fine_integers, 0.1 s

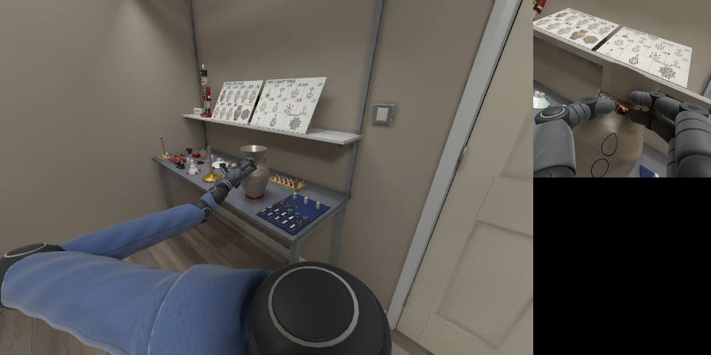R 470 -985 966, -14 -95 28, -90 24 38, 21, tips 0 -23 159, 15 21 160, -15 21 160. Base. Head -72 22. Camera 84 -94 1283, 28 -88 -38, -95 -31 0
47002,-98519,96562,10642,-8192,8755,2122,0,-2274,15880,1517,2059,16015,-1517,2138,16003,0,0,0,-12595,3897

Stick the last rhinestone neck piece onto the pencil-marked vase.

46879,-98794,96716,10644,-8191,8756,2162,0,-2235,15868,1517,2081,16027,-1517,2081,16044,1,3,5,-12579,3901
